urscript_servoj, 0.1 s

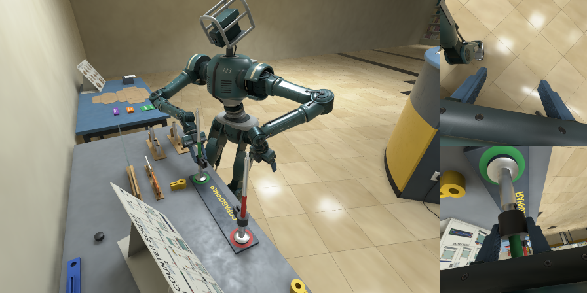R joints 66 11 -88 96 52 -48 20, 432 160 131, 24 65 -72, -93 36 1, 39. L joints 76 86 -102 120 87 -92 25, 230 400 101, -44 7 -90, 17 99 0, 82. Torso joints 423. Base. Camera 1015 795 721, -64 -56 -52, -66 75 0
servoj([1.1438, 0.1980, -1.5319, 1.6672, 0.9159, -0.8301, 0.3502]) # right
rq_move(165) # right
servoj([1.3285, 1.5013, -1.7862, 2.0977, 1.5208, -1.5981, 0.4440]) # left
rq_move(65) # left
set_torso([0.423])
set_base([0.000, 0.000, 0.0000])

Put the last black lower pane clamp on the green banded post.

servoj([1.1083, 0.1914, -1.5487, 1.6362, 0.8878, -0.7982, 0.3381]) # right
rq_move(255) # right
servoj([1.3279, 1.5012, -1.7867, 2.0959, 1.5209, -1.5972, 0.4421]) # left
set_base([0.000, 0.000, 0.0002])
